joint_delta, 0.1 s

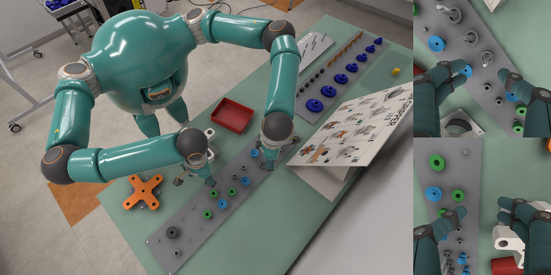R joints 118 50 -73 92 -81 94 53, 530 -76 107, -1 0 -100, -97 -25 1, 42, tips 0 -30 146, 12 29 147, -12 29 147. L joints 127 50 -94 74 -75 91 16, 595 152 94, -5 14 -99, 84 -53 -12, 43, tips 0 30 145, 12 -30 147, -12 -29 147. Torso joints 373. Base. Camera 745 -158 756, -43 25 -87, 57 82 -5

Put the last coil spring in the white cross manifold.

R474535500459483492388501t500500500i500501500m500500500 L500500500499500500500501t500500500i500500500m500500500 B500500500
